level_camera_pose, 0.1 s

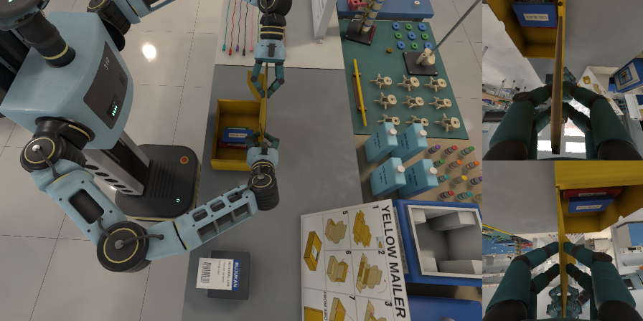R 55 663 352, 3 50 87, -100 -5 7, 0, tips 19 -9 129, 19 7 130, -19 11 129, -19 -8 128. L 65 566 451, -7 70 -71, 100 4 -6, 0, tips 19 4 131, 19 -8 131, -19 -8 130, -19 4 130. Base. Camera 825, -1 92 40, 100 1 0
R514666338503550587400495507000t500500500i500500500m500500500r500500500 L516642363493570429600504494000t500500500i500500500m500500500r500500500 B500500500

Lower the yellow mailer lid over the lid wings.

R513666338503550587400495507000t500501499i500496498m500498499r500502499 Lt500476485i500534475m500532478r500470478
